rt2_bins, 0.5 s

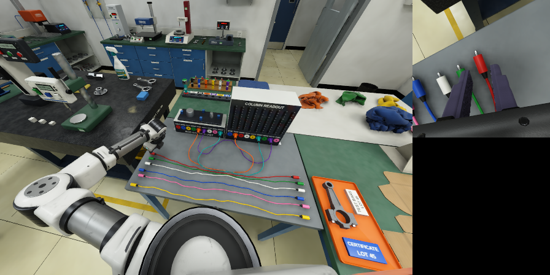R 743 255 60, 21 37 -91, 87 -50 0, 24. Base. Camera 249 -6 677, 67 -5 -74, -8 -100 0

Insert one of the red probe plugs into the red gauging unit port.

0 129 132 121 129 128 134 198 128 128 128
